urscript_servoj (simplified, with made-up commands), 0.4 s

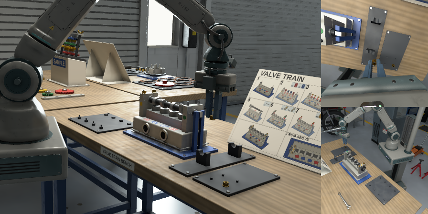R joints 7 31 -8 94 5 54 -52, 584 -116 987, 0 0 -100, 58 -81 0, 12. Torso joints 528. Base. Camera 50 -1123 1244, 34 92 -21, 94 -34 4
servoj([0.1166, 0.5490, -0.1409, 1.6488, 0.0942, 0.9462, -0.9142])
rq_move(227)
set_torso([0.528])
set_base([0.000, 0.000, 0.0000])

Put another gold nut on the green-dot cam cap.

servoj([0.1578, 0.4766, 0.0433, 1.6607, -0.0190, 1.0023, -1.4647])
rq_move(254)
